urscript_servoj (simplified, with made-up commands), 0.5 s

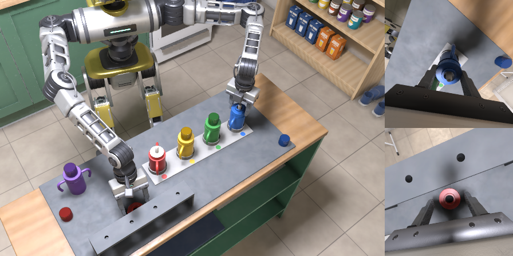R joints 95 6 -125 43 -70 53 26, 664 -104 57, 34 5 -94, 15 -99 0, 73. L joints 93 70 -93 101 -89 90 160, 428 360 120, 0 0 -100, 78 63 0, 55. Torso joints 391. Base. Camera 1234 -151 1185, -57 23 -79, 33 94 4
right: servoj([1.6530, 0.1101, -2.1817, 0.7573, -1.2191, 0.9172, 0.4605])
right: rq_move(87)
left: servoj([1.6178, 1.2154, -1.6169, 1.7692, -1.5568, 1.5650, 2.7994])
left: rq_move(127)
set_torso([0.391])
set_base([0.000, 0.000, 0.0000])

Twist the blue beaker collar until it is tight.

right: servoj([1.6502, 0.1067, -2.1805, 0.7497, -1.2177, 0.9196, 0.4566])
left: servoj([1.6020, 1.2145, -1.6153, 1.7667, -1.5642, 1.5531, 2.6439])
left: rq_move(150)
set_base([0.000, 0.000, 0.0002])
